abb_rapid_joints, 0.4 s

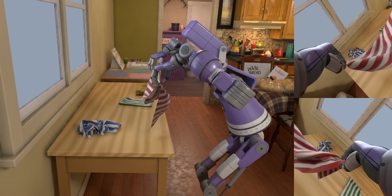R joints 105 72 -38 130 81 -85 38, 451 -231 1138, 19 5 -98, 94 27 20, 1, tips 16 42 122, 21 58 125, 4 60 124, -13 55 122. L joints 141 78 -75 128 92 -72 30, 445 223 1154, 19 -9 -98, -89 40 -21, 0, tips 16 -45 122, 21 -57 125, 4 -53 124, -13 -53 121. Torso joints 389. Base. Camera 517 1385 1450, -1 -95 -30, -100 1 2
T_ROB_R: MoveAbsJ [105.4,72.4,-37.6,130.5,80.8,-85.0,38.5], vmax, fine, tool0;
T_ROB_R: g_MoveTo 1.3;
T_ROB_R: Set_thumb [16.0,42.4,122.0];
T_ROB_R: Set_index [21.2,57.6,124.8];
T_ROB_R: Set_middle [4.5,59.9,124.0];
T_ROB_R: Set_ring [-12.7,55.0,121.7];
T_ROB_L: MoveAbsJ [140.7,78.5,-75.2,127.5,92.4,-71.6,30.0], vmax, fine, tool0;
T_ROB_L: g_MoveTo 0.0;
T_ROB_L: Set_thumb [15.6,-44.5,121.5];
T_ROB_L: Set_index [20.7,-57.0,124.8];
T_ROB_L: Set_middle [4.4,-53.3,123.6];
T_ROB_L: Set_ring [-12.7,-53.2,121.3];
Set_torso [389.2];
Set_base [0.0,0.0,0.0];

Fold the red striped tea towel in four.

T_ROB_R: MoveAbsJ [105.8,72.6,-37.3,130.3,81.1,-85.6,38.6], vmax, fine, tool0;
T_ROB_R: g_MoveTo 0.4;
T_ROB_R: Set_thumb [16.9,52.2,118.0];
T_ROB_R: Set_index [20.1,50.4,122.4];
T_ROB_R: Set_middle [4.6,57.3,123.0];
T_ROB_R: Set_ring [-12.6,55.5,121.7];
T_ROB_L: MoveAbsJ [140.6,78.7,-75.2,127.6,92.4,-71.7,29.8], vmax, fine, tool0;
T_ROB_L: g_MoveTo 0.1;
T_ROB_L: Set_thumb [16.6,-53.5,118.5];
T_ROB_L: Set_index [20.2,-49.3,122.2];
T_ROB_L: Set_middle [4.4,-52.3,123.6];
T_ROB_L: Set_ring [-12.7,-52.2,121.3];
Set_base [0.0,-0.1,0.0];
